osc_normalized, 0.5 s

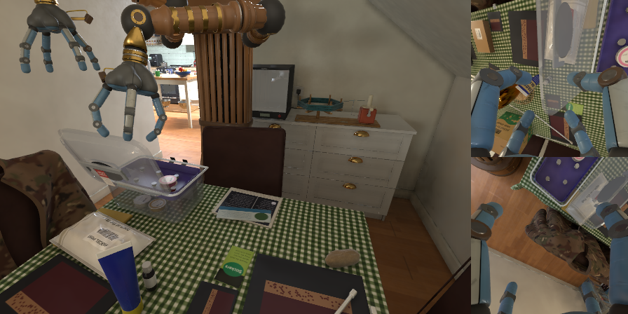R 766 -241 522, 5 5 -100, 98 -20 4, 195, tips 0 -110 179, 109 0 179, 0 109 179, -109 0 179. L 920 124 371, 37 -3 -93, -70 -66 -26, 87, tips 0 53 178, 54 0 179, 0 -54 179, -54 0 178. Camera 1386 584 572, -86 -29 -42, -32 95 -1

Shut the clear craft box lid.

[0.005, -0.001, -0.003, 0.000, 0.000, 0.000, -1.00, 0.000, 0.000, 0.000, 0.000, 0.000, 0.000, 0.000, 0.000, 0.000, 0.000, 0.000, 0.000, -0.058, 0.004, -0.307, 0.002, 0.048, -0.001, 0.11, 0.000, 0.000, 0.000, 0.000, 0.000, 0.000, 0.000, 0.000, 0.000, 0.000, 0.000, 0.000]
